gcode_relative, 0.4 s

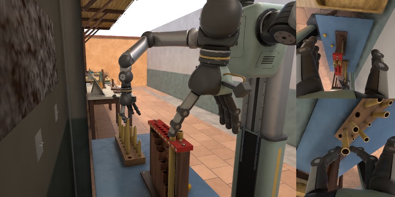R 520 -288 246, -1 0 -100, -71 -70 0, 17, tips 0 -19 145, 23 98 133, 0 16 146, -23 98 133. L 476 355 416, -1 -17 -99, 100 -1 -1, 126, tips 0 76 145, 23 -74 147, 0 -74 147, -23 -74 147. Base. Camera 728 721 567, -30 -93 -20, -95 31 0

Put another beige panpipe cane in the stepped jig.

T1 G91 G1 X-0.1 Y0.2 Z41.9 A0.0 B0.0 C0.0 S1.6
T1 M100 (thumb) 0.0 1.0 -0.5
T1 M100 (index) 0.0 -8.2 5.9
T1 M100 (ring) 0.0 -7.4 5.8
